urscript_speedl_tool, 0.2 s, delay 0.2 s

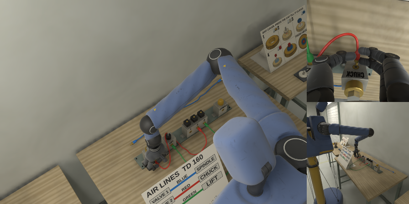R -123 1628 862, -1 100 2, -79 0 -62, 5, tips 0 -16 159, 15 10 162, -15 13 160. Base. Camera 1675, -7 78 62, 100 9 0

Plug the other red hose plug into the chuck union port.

speedl(in_tool([-0.026, 0.000, -0.001, 0.00, 0.00, 0.00]), a=5)
rq_move(255)
set_thumb([0.000, 0.000, 0.000])
set_index([0.000, 0.000, 0.000])
set_middle([0.000, 0.000, 0.000])
set_base([0.000, 0.000, 0.00])
